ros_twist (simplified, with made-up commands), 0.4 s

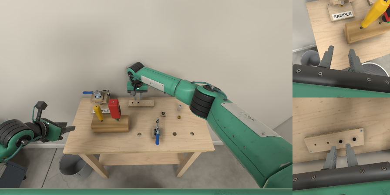R 690 51 56, -1 0 -100, -2 100 0, 22. L 440 348 159, 56 -25 -79, -41 -91 0, 36. Base. Head 0 50. Camera 132 2 730, 64 0 -77, 0 -100 0

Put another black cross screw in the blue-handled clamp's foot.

right_twist: {linear: {x: -0.002, y: 0.001, z: -0.018}, angular: {x: 0.00, y: 0.00, z: 0.00}}
right_gripper: {position: 0.022}
left_twist: {linear: {x: 0.000, y: 0.000, z: 0.000}, angular: {x: 0.00, y: 0.00, z: 0.00}}
left_gripper: {position: 0.036}
cmd_vel: {linear: {x: 0.000, y: 0.000}, angular: {z: 0.000}}
head: {pan: 0.00, tilt: 0.00}
